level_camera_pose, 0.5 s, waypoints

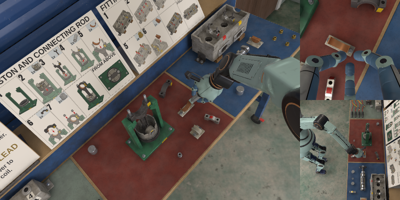R 43 799 513, -45 87 19, 70 21 68, 16, tips 0 -16 147, 14 8 147, -14 8 147. Base. Camera 863, -14 83 54, 99 17 0
R511700378455587519570521568016t500500500i500500500m500500500 B500500500

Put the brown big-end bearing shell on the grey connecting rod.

R506709379454587519570522568017
